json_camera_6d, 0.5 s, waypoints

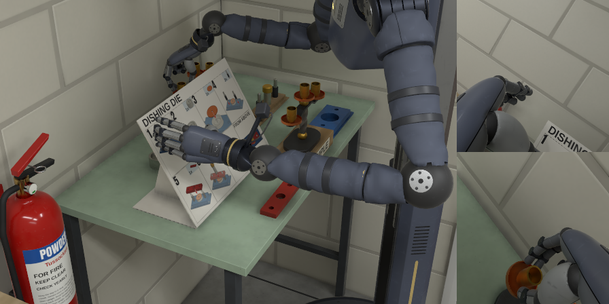R -141 -199 1985, 2 85 52, -99 -5 12, 31, tips 15 24 125, 24 70 126, 6 69 126, -10 40 63, -21 40 57. L -95 -57 1434, -42 -29 86, 89 8 46, 96, tips 15 12 123, 21 -106 124, 4 -106 125, -13 -107 122, -28 -104 102. Base. Camera 989, -2 -86 -51
{"right": {"position": [-0.141, -0.199, 1.985], "rotation": [-0.123, 0.521, -0.845, -0.992, -0.047, 0.116], "gripper": 0.031, "thumb": [0.015, 0.024, 0.125], "index": [0.024, 0.070, 0.126], "middle": [0.006, 0.069, 0.126], "ring": [-0.010, 0.040, 0.063], "little": [-0.021, 0.040, 0.057]}, "left": {"position": [-0.095, -0.057, 1.434], "rotation": [0.202, -0.953, -0.228, 0.886, 0.078, 0.457], "gripper": 0.096, "thumb": [0.015, 0.012, 0.123], "index": [0.021, -0.106, 0.124], "middle": [0.004, -0.106, 0.125], "ring": [-0.013, -0.107, 0.122], "little": [-0.028, -0.104, 0.102]}, "base": [0.000, 0.000, 0.000]}

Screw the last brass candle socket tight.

{"right": {"position": [-0.141, -0.199, 1.986], "rotation": [0.817, 0.284, -0.502, -0.577, 0.430, -0.694], "gripper": 0.029, "thumb": [0.015, 0.027, 0.125], "index": [0.024, 0.067, 0.126], "middle": [0.006, 0.067, 0.126], "ring": [-0.010, 0.040, 0.066], "little": [-0.021, 0.039, 0.059]}, "left": {"position": [-0.095, -0.058, 1.434], "rotation": [0.201, -0.953, -0.227, 0.886, 0.078, 0.457], "gripper": 0.096, "thumb": [0.015, 0.012, 0.123], "index": [0.021, -0.106, 0.124], "middle": [0.004, -0.106, 0.125], "ring": [-0.013, -0.107, 0.122], "little": [-0.028, -0.104, 0.102]}, "base": [0.000, 0.000, 0.000]}
